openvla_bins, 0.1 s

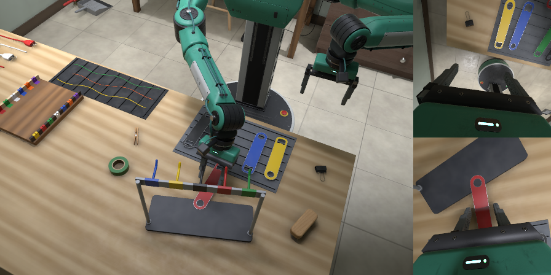R 13 121 976, -21 84 50, -89 -38 27, 53. L 344 -127 963, -3 62 79, -93 -31 21, 110. Camera 887, 3 -62 -79

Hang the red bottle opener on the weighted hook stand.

128 131 132 128 128 128 122 128 128 128 128 128 128 255
